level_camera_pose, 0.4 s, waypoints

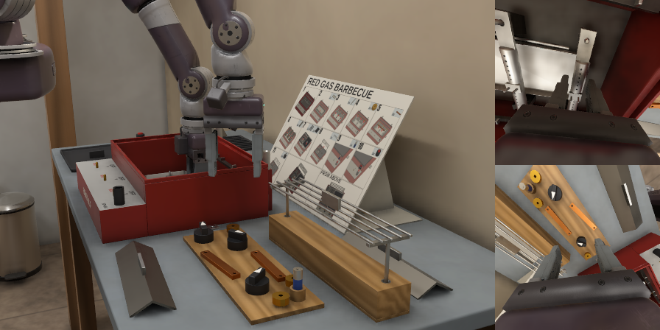R -25 262 920, -1 100 0, -100 -1 9, 64. L -114 375 1174, -3 100 -1, 38 0 -92, 35. Base. Camera 439, 0 27 96, 100 2 0
R494565480499600500400499509064 L471594543497600499538500408035 B500500500

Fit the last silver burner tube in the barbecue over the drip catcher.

R494565480499600500400499507064 L469576551499600500545501411064
